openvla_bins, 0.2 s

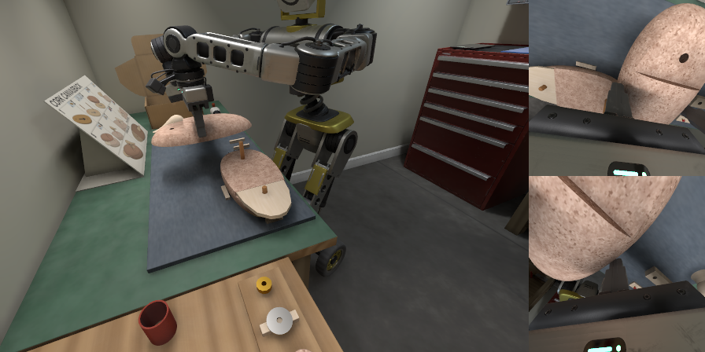R -204 -184 770, 29 76 58, -93 8 37, 0. L -166 -117 637, 6 84 54, -39 -48 79, 0. Base. Camera 1197, -6 -84 -54

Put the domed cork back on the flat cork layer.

145 130 122 129 152 143 0 131 133 120 129 152 144 0 128 128 128
